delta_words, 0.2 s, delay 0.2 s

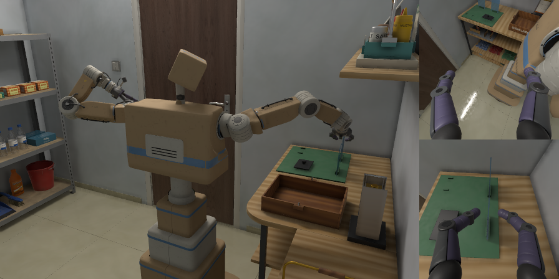R 684 571 1641, 33 62 71, 90 0 -43, 32, tips 0 -25 146, 0 24 146. L -388 398 1721, 80 60 -1, 4 -7 -100, 126, tips 0 75 146, 0 -74 147. Base. Camera 1554, 0 33 95, 100 1 0

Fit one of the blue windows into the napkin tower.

R left 4 down 33 near 1 tipaway 0 close 22t500507499i500490498 L right 0 B500500500
